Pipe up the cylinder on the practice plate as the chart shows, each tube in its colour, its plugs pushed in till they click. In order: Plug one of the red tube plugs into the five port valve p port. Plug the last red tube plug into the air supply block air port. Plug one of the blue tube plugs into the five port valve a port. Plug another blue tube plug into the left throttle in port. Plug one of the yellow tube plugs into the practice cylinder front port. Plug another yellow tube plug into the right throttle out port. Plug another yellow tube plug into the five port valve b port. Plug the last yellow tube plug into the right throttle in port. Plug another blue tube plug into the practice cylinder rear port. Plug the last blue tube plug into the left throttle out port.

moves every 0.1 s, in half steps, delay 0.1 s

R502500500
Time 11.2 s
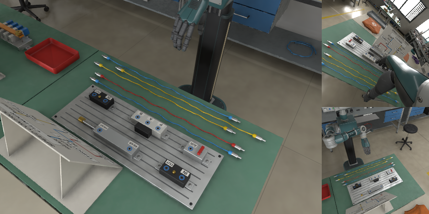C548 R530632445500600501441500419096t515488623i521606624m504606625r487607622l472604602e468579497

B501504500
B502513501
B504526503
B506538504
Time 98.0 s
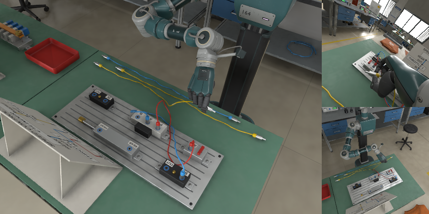C548 R538664395503598480471482406002t518535606i519559608m507546562r490543555l478542551e490639490

R396474490498476544500t501507497e468448539
R396478490498476546500t501508496i501492496
R394480490500478546500t501509495i501491495
R394484492500478546500t501510495i502490495
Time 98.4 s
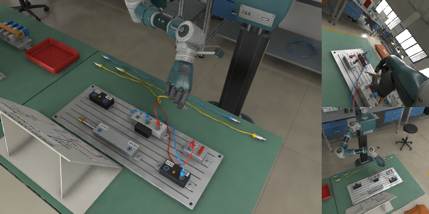C548 R514658393475594478495476403002t518535606i519559608m507546562r490543556l478542551e484628497

R394486492500476546500t501511495
R394490492498476546500
R392494490498476546500i501490494
R392500490500476546500e493480524
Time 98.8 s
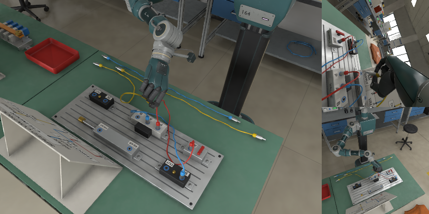C548 R490655391450582472520479404001t518536606i519559608m507546562r490543556l478542551e481622505

R394508490500476546500e493478522
R396520492498478546500
R398540492498480542500
R408558492501482536500
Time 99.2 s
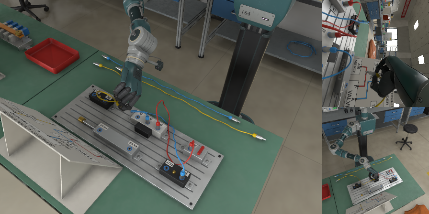C548 R466657388432562462541490409001t518536606i518559608m507546562r490543556l478542551e479618509

R434566493501486526500
R462566496499492514500
R486554499
R496536502t501507496i502493496
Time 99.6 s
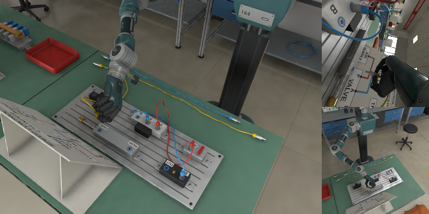C548 R451670387425549455552500414001t518536606i518559608m507546562r490543556l478542551e480623508

R502518500t500504498i501496498
R502508500
hold
hold
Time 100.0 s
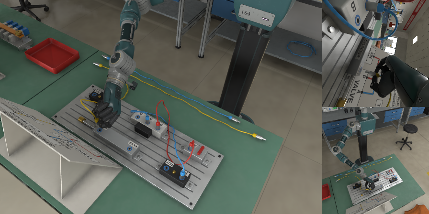C548 R450675387425549455552500414002t518535606i519559608m507546562r490543556l478542551e482627507

R504498500
hold
hold
hold
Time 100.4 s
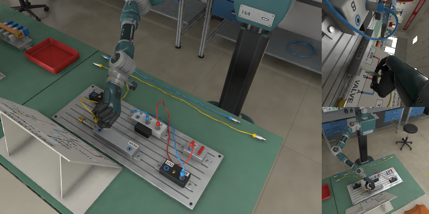C548 R450675387425549455552500414002t518535606i519559608m507546562r490543556l478542551e482627507

hold
hold
hold
R504504502496500500500
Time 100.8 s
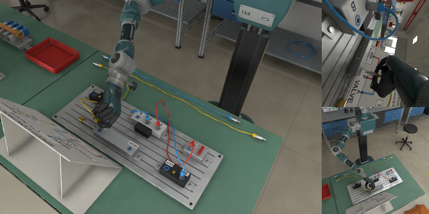C548 R450675387425549455552500414002t518535606i519559608m507546562r490543556l478542551e482627507

R504510504494500498500
R504518506496500498500
R502516502
R504516500498500500500
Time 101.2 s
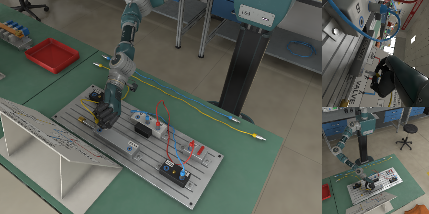C548 R450677387426548453552497414002t518535606i519559608m507546562r490543556l478542551e482630508

R502514500
hold
hold
hold
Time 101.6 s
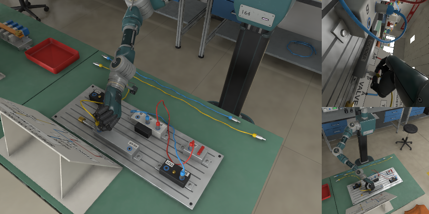C548 R450680387426548453552496414002t517536606i518559608m507546562r490543556l478542551e483633508

hold
Rt501505497i501495497
Rt501506497i501494497
R504500500t501507496i501493496
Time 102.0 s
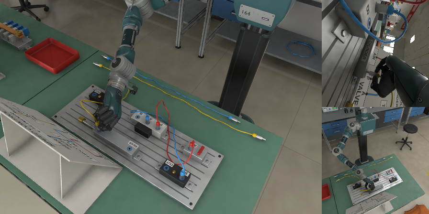C548 R450680387426548453552496414002t517536606i519559608m507546562r490543556l478542551e483633508

Rt501508496i501492496
Rt502509495i502491495
Rt502510495i502490495
hold
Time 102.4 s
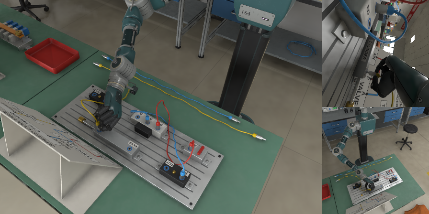C548 R450680387426548453552496414001t517536606i518559608m507546562r490543556l478542551e483633508

hold
hold
hold
hold
hold
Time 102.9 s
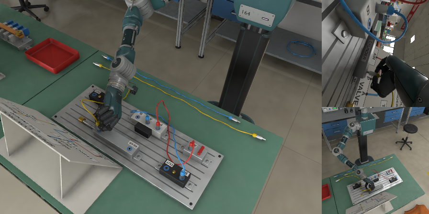C548 R450680387426548453552496414001t517536606i518559608m507546562r490543556l478542551e483633508

R502502502
Rt503517490i503484490m500499501r500499501
R502504502498500498500t504523484i505478484
R502508502t504524484
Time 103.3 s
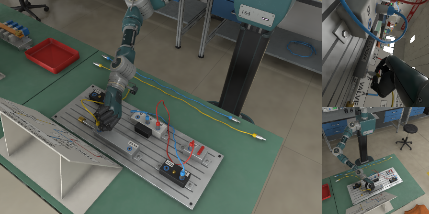C548 R450680387426548453552496414001t517536606i519559608m507545562r490543556l478542551e483633508

R502512502496500498500i505477483
R502516502494500498500r500501499
R502518502494500496500
R502528504494500496500
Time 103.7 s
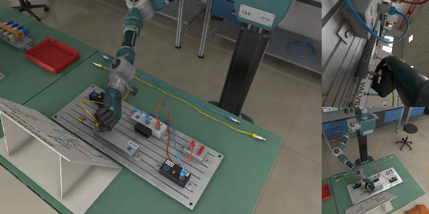C548 R450681388427548451552492415000t517536606i518559608m507545563r490543556l478542551e485636509

R502534504494500496500
R502540506
R500534506500500498500
hold
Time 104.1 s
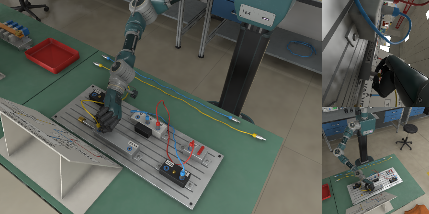C548 R450684388428547449552487415000t514537605i518560609m507545563r490543556l478542551e487641509

hold
hold
R502516504506502502500
R502508502510502504500
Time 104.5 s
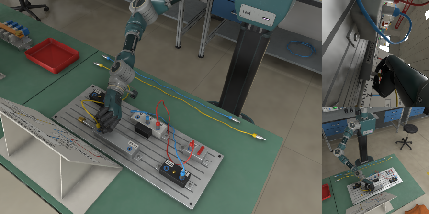C548 R450684388428547448552486416000t513538605i518560609m507545563r490543556l478542551e487641509

R502500502510500506500
R502492502508500504500
R502492502506500504500
hold
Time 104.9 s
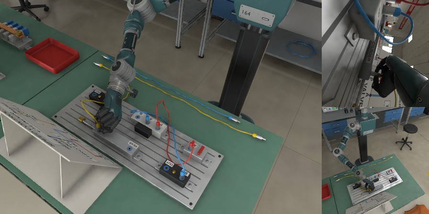C548 R450684387427548452552493415000t515537605i518559609m507545563r490543556l478542551e485637508

R502494504
hold
Rt503518488i504481487
R502496502t501506497i501493497
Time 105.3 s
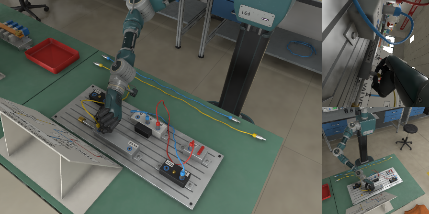C548 R450683388426548452552495415000t516537606i518559609m507545563r490543556l478542551e484636508

R502498502t500499500i499500500
R506498506t500499500i500501500
R512494508t500498500i500502500
R523486515t500497500i500502499
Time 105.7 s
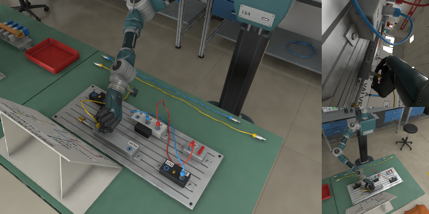C548 R451683388426548452552495415002t516536606i518561609m507545563r490543556l478542551e485636509

R533476521t500494501i499504499m500500502r500499501l500499501
R539456528500502498500t500492500i499506499m500499506r500500503
R537440533500504498500t501494500m500500506r500499505l501498505
R518446563500512494500m500500506r500497505l500499503
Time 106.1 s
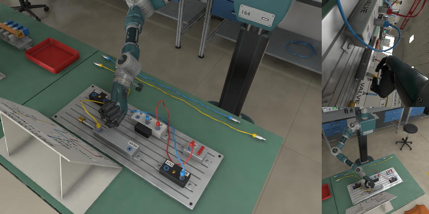C548 R456678392426548453551494414009t516530606i517566608m507544566r490543557l478541551e484635515

R494466594502522490500m500500505r500498505l501499506e493468578
R477484613505532486500i500499500m500499504r500499504e499468584
R471492615503538484500l501499504e503470580
R471502615503540482500r500500502
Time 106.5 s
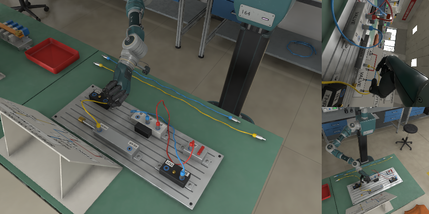C548 R456670410423554465537492408013t517527606i517568608m507544573r490540564l479540558e482629530

R469506615505540482500
R467508615505538482500
R467510615505538484500m499500501r500500501
R469512615505540484500
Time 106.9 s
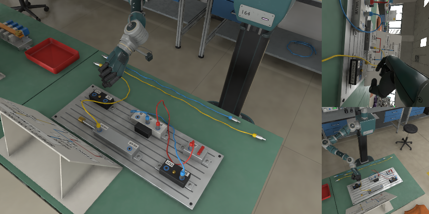C548 R449671435424564488509491401013t517527606i517567608m507543574r490540565l479539560e484621545

R469514613503540482500
R469516613503540482500
R467522613505538484500
R470530611505536484500
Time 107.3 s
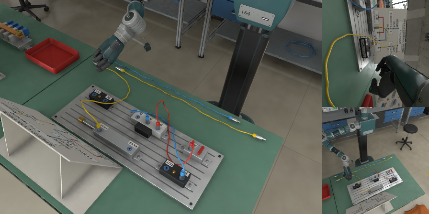C548 R442674461432573510480494402013t517527606i517567608m506543574r490540566l479539560e488611557

R472536605503532486500
R477540581502522490500
R486540555502512496500
R495534528
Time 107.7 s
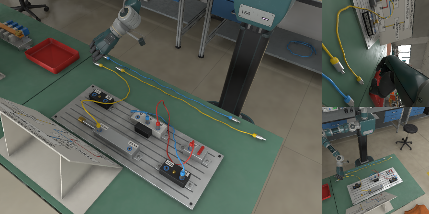C548 R437682482443578525458499409013t517527606i517567608m506543574r490540566l479539560e491603563

R500522512500502500500
R502510502
R502502500
hold
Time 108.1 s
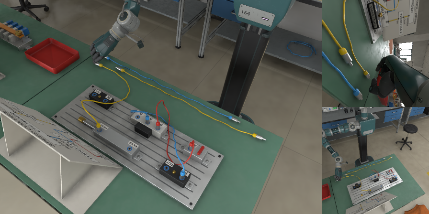C548 R436687486444579527456499410013t517527606i517567608m506543574r490540566l479539560e491604563

hold
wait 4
R500510500506500510500
R498524502511500520500
R498534502513498527500
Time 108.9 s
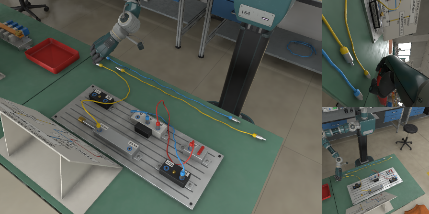C548 R435689486441575529456500410013t517527606i517567608m506543574r490540566l479539560e491605562

R500532502513498525500
R502526500507500516500
R502520500
R502514500
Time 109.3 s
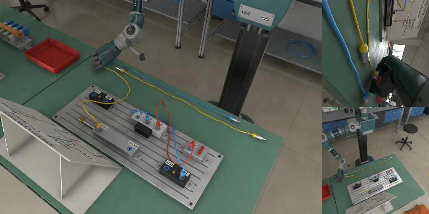C548 R434695487431564533457500410013t517527606i517567608m506543574r490540566l479539560e489612559

R502506500
Rt501499501
R502502500
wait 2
Rt502504501i501495500
Rt501505501
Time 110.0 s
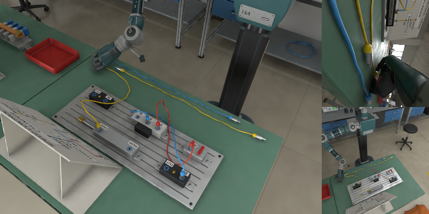C548 R434696487430564533457500410013t516527606i517567608m506543574r490540566l479539560e489614558

R504502502t501504500i500495500
Rt501503500i500495500
Ri501495500
Rt501502500i501494500
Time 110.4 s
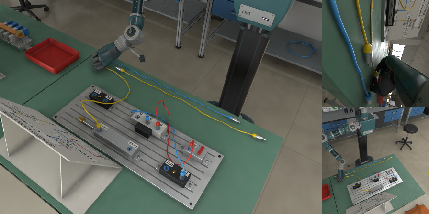C548 R434696487430564533457499410006t517531606i518563608m506543574r490540566l479539560e489614558

Rt501502500i501494500
Rt501503500i501494500
Rt501503498i501495497r500500499
Rt502513493i503487491m500500497r500500497l500500498
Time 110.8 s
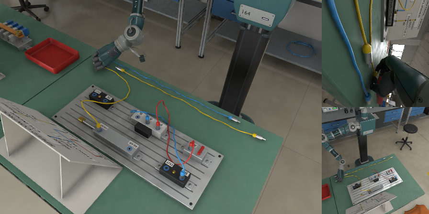C548 R434695486430564533457499410003t517533607i518559609m506543574r490540566l479539560e489614558

Rt503521486i505480484l500500497
Rt503523485i504478483m501500497r500500497
Rt503524484i503477483m501500497r500500497l501500497
R504504502m500500497
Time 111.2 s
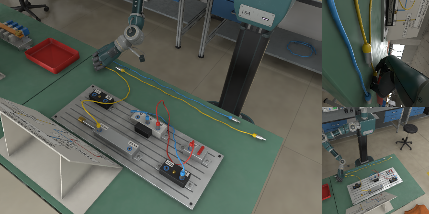C548 R434696487430564533457499410002t517534606i519558608m506543571r490540563l479539557e489614558

Rm500500497r500500497l501501498
R504504504m500500497l500500498
Rm500500497r499500497l500500498
hold
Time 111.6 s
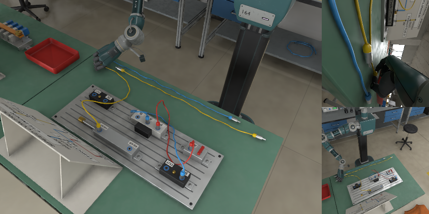C548 R434695487430564533457499410001t517534606i519559608m506543567r491540560l479540554e489613558

Ri505476482m500500497r500501498l500501498
hold
hold
Rm500501499r499501499l500501499
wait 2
R504490502t503520487i504479486m500501499r500502499l500501500
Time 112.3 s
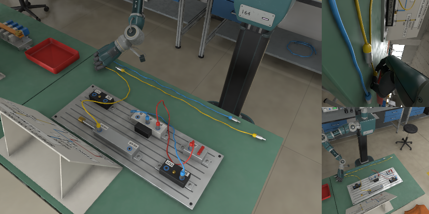C548 R434695487430564533457499410002t517534606i519559608m506544563r490542557l478541551e489613558

R504470502500500498500t503518489i504481488
R502442496494502494500t502515491i503484490
R502426490486506487500t501510494i502488493m500501499r500501499l500501499
R503424484477512479500t500506497i501493496r500501498
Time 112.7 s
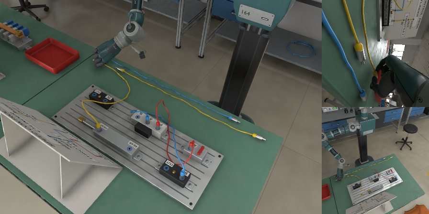C548 R434690487432566532456499410002t518534607i518558609m506545562r490543556l478542551e489609560

R503434478467516471500t500505497r500500499
R501442472463518467500m500500501
R501448466463518467500i501494497r500500501l500499501
R502456458465518467500
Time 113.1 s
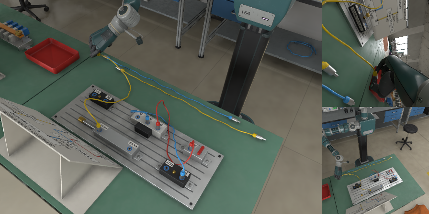C548 R435677482450583523446490416003t518534606i518558608m506546562r490543555l478543550e491602564

R502464452465516467500t500505497
R502470448463516467500l501500500
R502474448463518467500
R504478446463518467500m500499500
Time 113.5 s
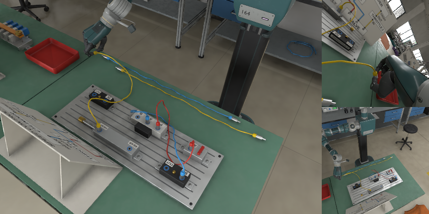C548 R436670471474596504433485428003t517534606i518558608m506546562r490544556l478542551e491603562

R504482444463518469500
R502484444465518469500
R502488444465518467500
R504490442463518467500
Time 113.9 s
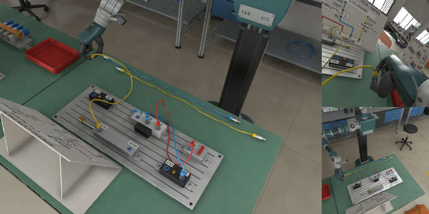C548 R437667459496598481420485442003t517534606i518558608m506545562r490544556l478542551e488608558

R504494442463518467500e489524474
R504502442463516469500e489522472
R502514444465516469500
R504532450471514475500
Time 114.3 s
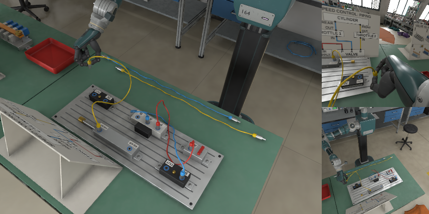C548 R438666445515588455410493456003t517534606i518558609m506545562r490544556l478542551e486613553

R504546460481510481500
R505544476488506490500
R504532490
R504518500
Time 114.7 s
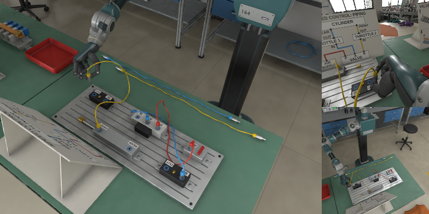C548 R438674436523577440407500464003t517534606i518558609m506545562r490544556l478542551e485620547

hold
R502502500
hold
R504498500
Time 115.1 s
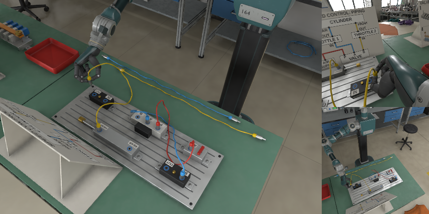C548 R438677436523577440407500464003t517534606i518558609m506545562r490544556l478542551e485621546

hold
hold
hold
R513500486500500502500
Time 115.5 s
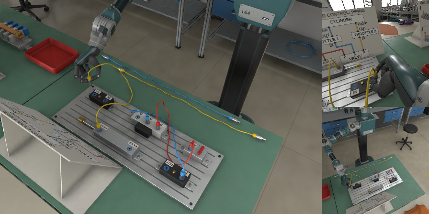C548 R438677436523577440407500464003t517534606i518558609m506545562r490544556l478542551e485621546

R519504473500500504500
R523512469500500504500
R519518477498500504500
R512518488
